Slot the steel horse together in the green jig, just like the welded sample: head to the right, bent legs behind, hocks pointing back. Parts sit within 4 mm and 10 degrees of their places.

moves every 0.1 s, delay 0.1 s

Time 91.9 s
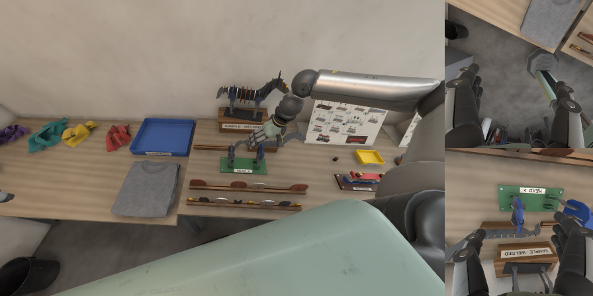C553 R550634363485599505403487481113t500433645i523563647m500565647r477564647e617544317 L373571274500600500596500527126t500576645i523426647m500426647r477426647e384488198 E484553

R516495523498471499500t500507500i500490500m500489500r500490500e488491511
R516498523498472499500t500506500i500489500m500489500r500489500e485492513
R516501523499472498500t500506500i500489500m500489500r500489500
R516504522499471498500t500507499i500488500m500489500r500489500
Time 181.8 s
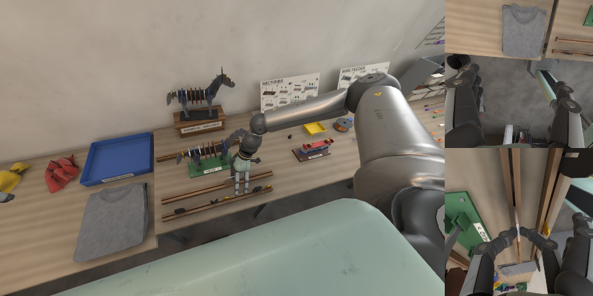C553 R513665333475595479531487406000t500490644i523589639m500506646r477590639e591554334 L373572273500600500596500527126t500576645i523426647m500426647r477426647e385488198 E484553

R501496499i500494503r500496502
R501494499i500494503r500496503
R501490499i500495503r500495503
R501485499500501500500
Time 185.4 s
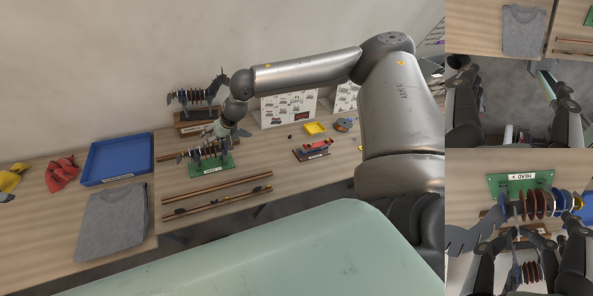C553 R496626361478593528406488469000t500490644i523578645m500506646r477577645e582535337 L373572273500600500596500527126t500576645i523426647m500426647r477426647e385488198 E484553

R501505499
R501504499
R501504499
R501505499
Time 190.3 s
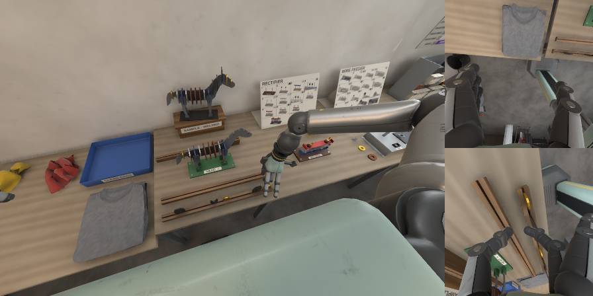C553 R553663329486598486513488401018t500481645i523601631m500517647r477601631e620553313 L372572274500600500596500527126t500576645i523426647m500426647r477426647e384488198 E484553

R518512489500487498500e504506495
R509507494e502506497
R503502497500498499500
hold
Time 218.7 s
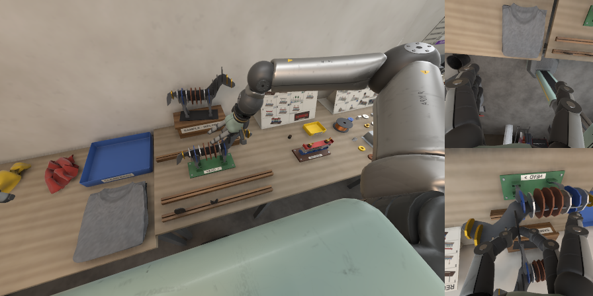C553 R508624364479594526406487470000t500491644i523587641m500507646r477589640e593538333 L373572273500600500596500527126t500576645i523426647m500426647r477426647e385488198 E484553

R501505499
R501505499
R501505499
R501504499
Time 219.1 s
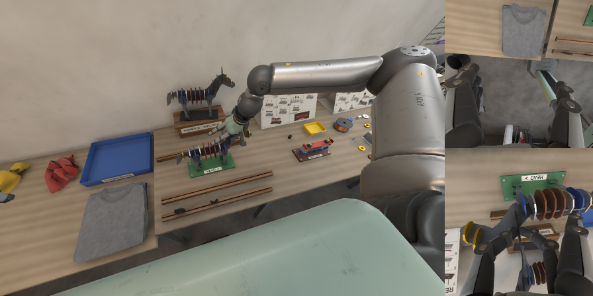C553 R508626364479594526406487470000t500491644i523587641m500507646r477589640e593540333 L373572273500600500596500527126t500576645i523426647m500426647r477426647e385488198 E484553

R501504499
R501505499
R501505499
R500504499
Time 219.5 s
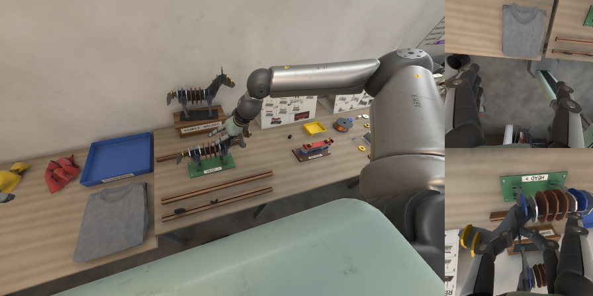C553 R508629364479594526406487470000t500491644i523587641m500507646r477589640e593541333 L373572273500600500596500527126t500576645i523426647m500426647r477426647e385488198 E484553

hold
hold
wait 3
R501498499
hold
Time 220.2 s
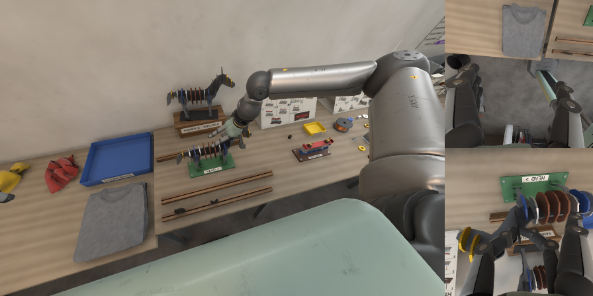C553 R508630364479594526406487469000t500491644i523587641m500507646r477589640e593542333 L373572273500600500596500527126t500576645i523426647m500426647r477426647e384488198 E484553

hold
hold
R501500499t500508497m500489495
R501501499t500501500i500501500m500499500
Rt500499500m500501500
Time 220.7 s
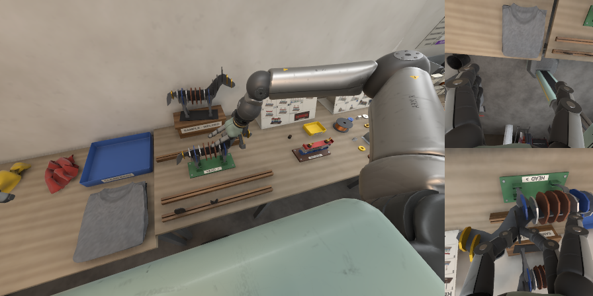C553 R508630364479594526406487469000t500491644i523587641m500507646r477589640e593542333 L373572273500600500596500527126t500576645i523426647m500426647r477426647e385488198 E484553

hold
Rt500499499m500500499
Rt500499499i500499501m500500499
R500498499t500495500i500500501m500504500
R500497499t500491500i500507495m500508500r500507495
R501495499t500493500r500506496
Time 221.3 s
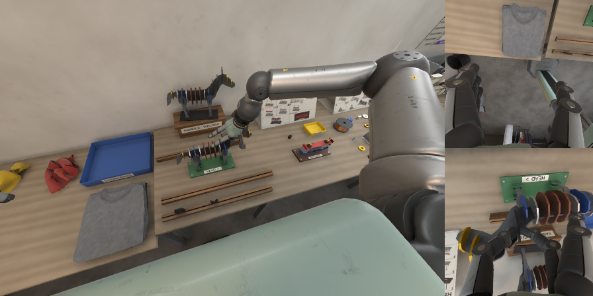C553 R508630364479594526406487470007t500487644i523588641m500511646r477589640e593542333 L373572273500600500596500527126t500576645i523426647m500426647r477426647e385488198 E484553

R501492499t500496500i500512491r500510492
R499482497500497500500r500508493e502487498
R496474492499492500500i500506495
R485479477499484500500i500504496r500505496
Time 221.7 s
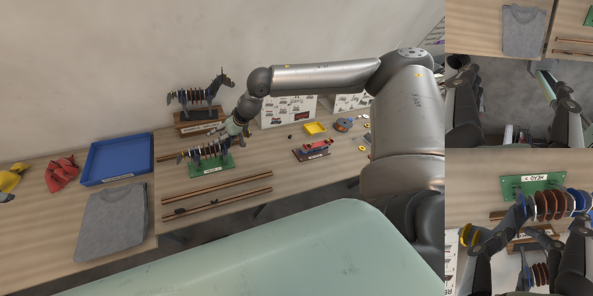C553 R507624363478594525407487466018t500481644i523598633m500517646r477599633e594537332 L373572273500600500596500527126t500576645i523426647m500426647r477426647e384488198 E484553

R473492463500476499500i500504496
R467507456500473499500
R466518456499472499500
R468525458499472500500e473510511
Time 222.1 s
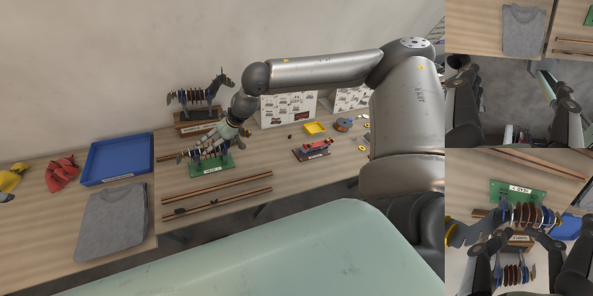C553 R495623348472595516424488436018t500481644i523602629m500517646r477603629e586538336 L373572274500600500596500527126t500576645i523426647m500426647r477426647e384488198 E484553

R469527458500472500500e469512511
R470528458500472500500
R470528458499472500500
R470528459500473500500
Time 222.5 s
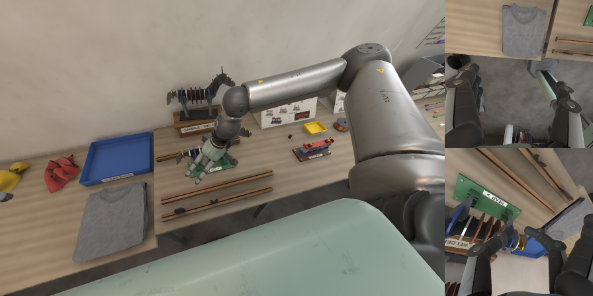C553 R481634329468595502457488411018t500481644i523602629m500517646r477602629e572544341 L373571273500600500596500527126t500576645i523426647m500426647r477426647e385488198 E484553

R469529458500472499500
R468529459500472499500e450517503 Le499499502
R469529460500472500500e451515500
R471528461500474500500e451518496
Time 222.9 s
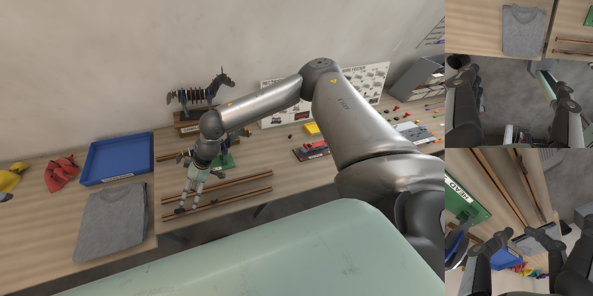C553 R468647311472595489497488401018t500481644i523602629m500517646r477602629e551551342 L373571273500600500596500527126t500576645i523426647m500426647r477426647e385488198 E484553

R474525464500476500500e453518493
R481519473500483500500
R488514482500489500500
R495507491
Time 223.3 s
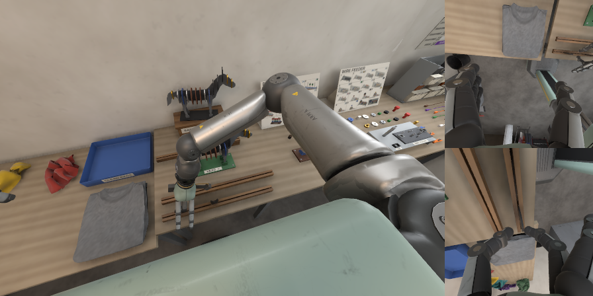C553 R458658298477595481527487405018t500481644i523602629m500517646r477602629e535558340 L373572273500600500596500527126t500576645i523426647m500426647r477426647e385488198 E484553

R500502497500498501500
hold
hold
hold
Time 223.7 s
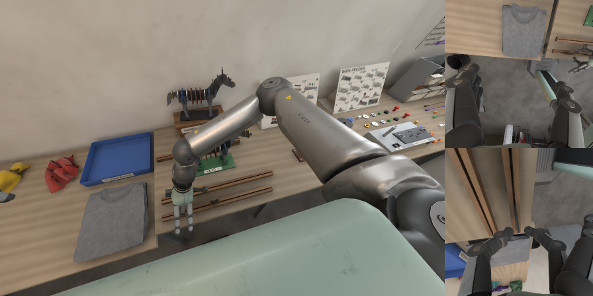C553 R457659297477595480531487406018t500481644i523602629m500517646r477602629e535559339 L373572274500600500596500527126t500576645i523426647m500426647r477426647e385488198 E484553

hold
R502506499t500502500m500497500
R503512499t500504500m500496500
R503514499499500500500
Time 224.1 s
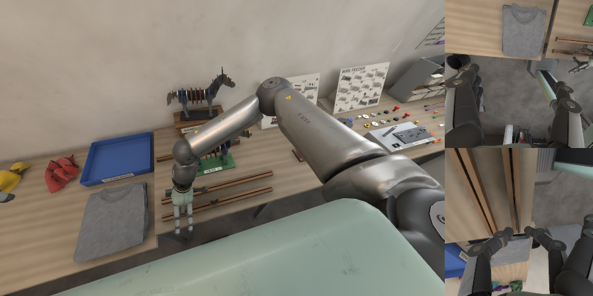C553 R457661297477595480531487406016t500482644i523602629m500516646r477602629e535560339 L373572274500600500596500527126t500576645i523426647m500426647r477426647e385488198 E484553

R502511499t500504500m500496500
R502506499t500504500m500496500
Rm500496500
Rt500504500m500496500
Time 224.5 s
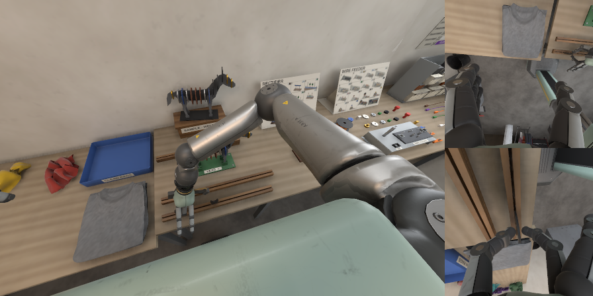C553 R457665296477595479531487406008t500486644i523602629m500512646r477602629e535563339 L373572274500600500596500527126t500576645i523426647m500426647r477426647e385488198 E484553

Rt500504500m500496500
Rm500496500
Rt500499500m500499500
Rt500504498i500498502m500491496r500499501
